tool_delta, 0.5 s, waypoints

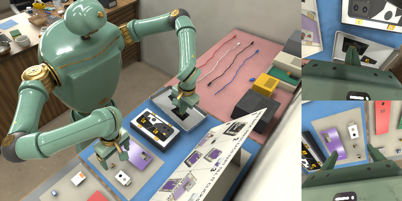R -132 679 358, 0 100 0, -67 0 -74, 90. L 132 706 591, -1 100 -1, -69 0 73, 0. Base. Camera 790, -1 73 68, 100 1 0

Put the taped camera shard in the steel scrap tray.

R500500501 L429502553500499508499 B500500500
